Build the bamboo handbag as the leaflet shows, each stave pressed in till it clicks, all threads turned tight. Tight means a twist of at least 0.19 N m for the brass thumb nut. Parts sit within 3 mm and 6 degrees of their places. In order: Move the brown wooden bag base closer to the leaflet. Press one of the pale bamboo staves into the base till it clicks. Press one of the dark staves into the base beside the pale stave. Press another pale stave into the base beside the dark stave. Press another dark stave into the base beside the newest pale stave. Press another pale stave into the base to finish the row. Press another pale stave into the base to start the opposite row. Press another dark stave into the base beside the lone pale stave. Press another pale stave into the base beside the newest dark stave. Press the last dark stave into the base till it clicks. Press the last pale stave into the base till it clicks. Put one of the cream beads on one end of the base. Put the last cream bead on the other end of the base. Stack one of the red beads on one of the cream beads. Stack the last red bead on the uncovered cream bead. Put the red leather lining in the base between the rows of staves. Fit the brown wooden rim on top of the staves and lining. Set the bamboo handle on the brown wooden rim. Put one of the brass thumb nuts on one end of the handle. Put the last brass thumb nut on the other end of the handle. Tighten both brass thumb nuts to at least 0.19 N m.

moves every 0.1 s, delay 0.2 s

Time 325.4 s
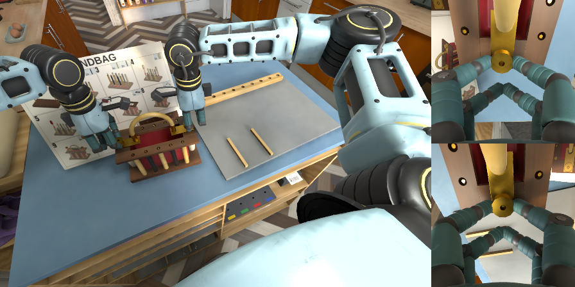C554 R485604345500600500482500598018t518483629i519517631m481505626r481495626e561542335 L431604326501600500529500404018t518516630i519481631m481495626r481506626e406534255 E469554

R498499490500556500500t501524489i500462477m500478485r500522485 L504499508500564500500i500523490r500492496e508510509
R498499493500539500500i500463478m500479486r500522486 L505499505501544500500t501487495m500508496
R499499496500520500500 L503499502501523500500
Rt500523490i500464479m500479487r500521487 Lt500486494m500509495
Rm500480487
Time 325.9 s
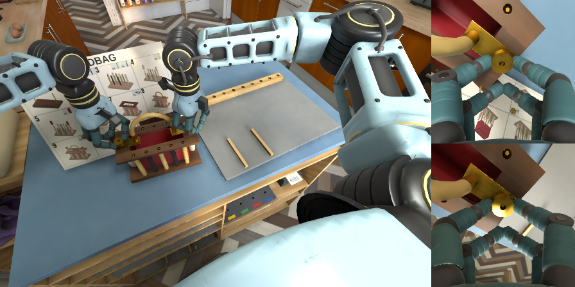C554 R485604342500600501555499583018t518483630i519517631m481505626r481495626e561541335 L432604330500600499445500417019t518516630i519481631m481495627r481506626e408538258 E469554

Rt500522490i500465480r500520487
Rt500517493i500472486m500485491r500515491 L502499498500499500500t500489496i500518493m500507497r500493497
R501499499499496501500t500506498i500490496m500495497r500505497 L501499498500495500500t500496499i500506498m500502499r500498499
R501499500499492501500t500499500i500501500m500501500r500499500 L500499497500487500500t500501500i500499500m500499500r500501500
Rt500497500i500503500m500503500r500497500 L499499494500469500500t500503500i500497500m500497500r500503500
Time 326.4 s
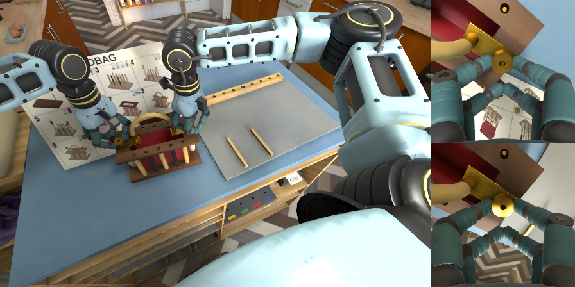C554 R485604342500600501557499582018t518483630i519517631m481505626r481495626e561541335 L432604330500600500442500418019t518517631i519481631m481495627r481506627e408538258 E469554

R501499500500492500500t500496500i500504500m500504500r500496500 L498499491500450500500t500504500i500495500m500495500r500505500e497492495
R502499502500479500500 L498499488500438500500t501505500i500494500m500489502r500510502
R502499505500461500500i500501500 L499499488500434500500i500498500m500488503r500511503
R502499507500448500500i500501500m500508503r500491503e500500500 L502499488500433500500t500502500m500489503r500510503
R501500508500443500500t500500501m500510503r500489503 L504499489500433500500r500507502
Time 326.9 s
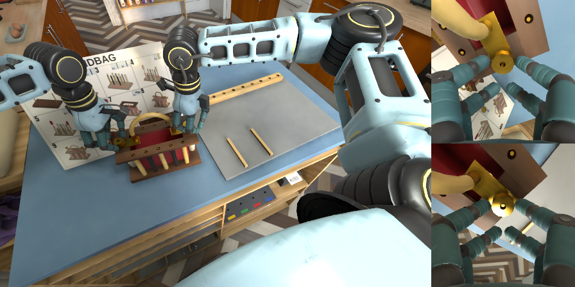C554 R485604343500600499540501592028t518478630i519522631m481510627r481490627e561541335 L431604328500600500500500400030t518522631i519476631m481487628r481514628e407536256 E469554

R500499508500441500500t500499501m500510503r500490503 L506499489500432500500m500496501e501489497
R498499508500441500500i500501500m500507502r500493502 L507499490500432500500r500503501e503488498
R496499507500441500500m500505501 L509499492500433500500m500498501e506487500
R495499506501441500500m500503501r500497501 L509499494500437500500e507490502
R493499505501441500500 L507500497500455500500e506494502
